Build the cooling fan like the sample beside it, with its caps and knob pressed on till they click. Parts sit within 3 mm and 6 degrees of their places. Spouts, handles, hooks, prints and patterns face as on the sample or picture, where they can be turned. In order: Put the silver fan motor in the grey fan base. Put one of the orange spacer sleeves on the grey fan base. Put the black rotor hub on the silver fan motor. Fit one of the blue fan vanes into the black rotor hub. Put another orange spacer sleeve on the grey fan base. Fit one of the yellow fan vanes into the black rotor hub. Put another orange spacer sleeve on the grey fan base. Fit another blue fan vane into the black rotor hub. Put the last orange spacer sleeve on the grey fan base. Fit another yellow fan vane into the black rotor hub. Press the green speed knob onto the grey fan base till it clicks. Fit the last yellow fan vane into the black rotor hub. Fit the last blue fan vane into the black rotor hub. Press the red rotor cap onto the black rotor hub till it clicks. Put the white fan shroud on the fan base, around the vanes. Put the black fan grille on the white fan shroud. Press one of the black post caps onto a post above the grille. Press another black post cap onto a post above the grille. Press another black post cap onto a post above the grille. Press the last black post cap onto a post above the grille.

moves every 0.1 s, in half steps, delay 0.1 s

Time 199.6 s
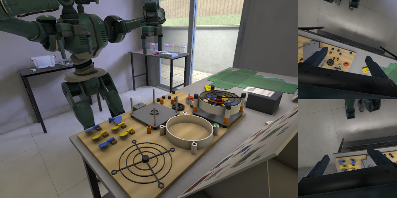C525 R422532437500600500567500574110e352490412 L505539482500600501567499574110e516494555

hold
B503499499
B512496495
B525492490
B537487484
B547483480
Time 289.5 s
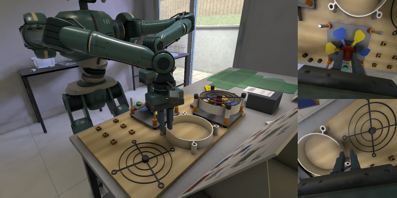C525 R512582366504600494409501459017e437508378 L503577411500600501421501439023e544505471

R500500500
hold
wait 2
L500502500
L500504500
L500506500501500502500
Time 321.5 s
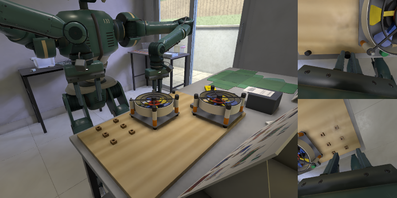C525 R449561379500600500414500449050e380482361 L507582447500600500411500454016e551507504

L437426420
L427450407
L420478403
L421500404e451494377
L434518417e450504398
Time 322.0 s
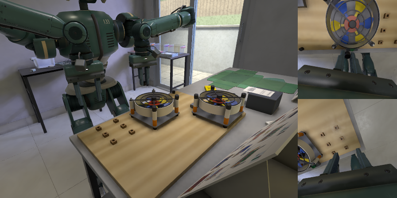C525 R449561379500600500414500449050e380482361 L491565425501600501411501454016e545498476

L450528435
L470530462
L487526482
L496518493
hold
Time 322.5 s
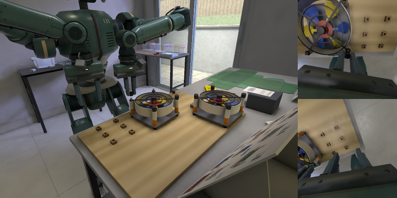C525 R449561379500600500414500449050e380482361 L479571411500600501411501454016e535500458

hold
L501502502
hold
hold
L500502500
L500504500
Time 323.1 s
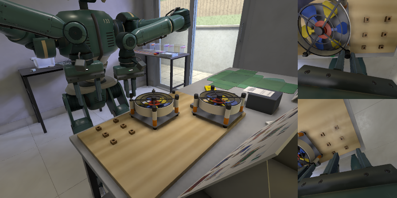C525 R449561379500600500414501449050e380482361 L479572411500600500411500454016e535501458

L500506500
L500508500
L500510500
L500512500
L500520500
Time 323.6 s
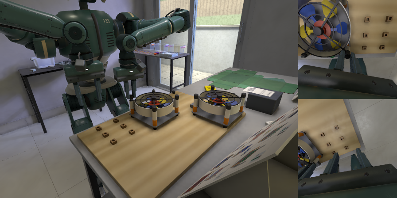C525 R449561379500600500414501449050e380482361 L479574411500600500411500454016e535502457

L501524502
L501524502
L501524502
hold
hold
L501516502
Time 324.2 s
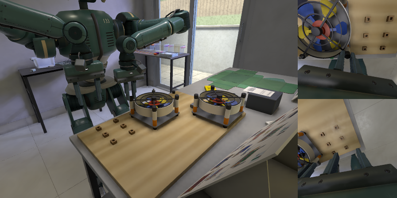C525 R449561379500600500414501449050e380482361 L479575411500600500411500454016e535503457

L501510502
L501506502
L501502502500500500510
L501500502500500500509
hold
